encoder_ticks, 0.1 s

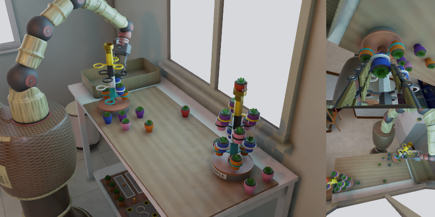R joints -2 36 17 75 -10 86 -12, 566 -29 192, -56 -18 -80, 30 -95 1, 46. Torso joints 236. Base. Camera -667 -1322 992, 68 53 -50, 61 -79 -2
2028,2459,2247,2903,1940,3028,1914,46,236,0,0,2048

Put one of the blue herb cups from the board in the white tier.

2036,2418,2264,2942,1951,2958,1906,60,236,0,0,2048
